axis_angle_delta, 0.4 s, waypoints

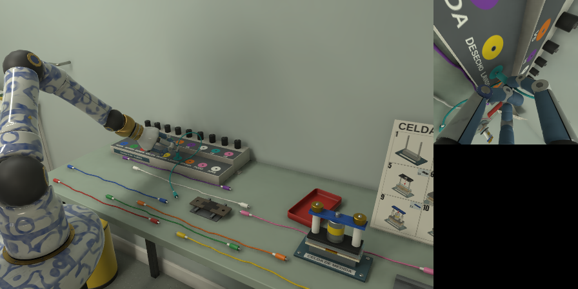R 630 52 68, 62 -50 -61, 46 -40 79, 12, tips 0 21 117, 8 6 143, -7 7 143. Base. Camera -261 -752 626, 75 52 -41, 55 -83 -5

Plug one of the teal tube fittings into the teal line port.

position: -0.1 0.1 -1.2; rotation: 0.33 0.70 0.64 0.8; gripper: 0.0; thumb: 0.0 0.0 0.0; index: -1.5 -1.0 -1.0; middle: 1.5 -1.2 -1.1
base: 0.0 0.0 0.0
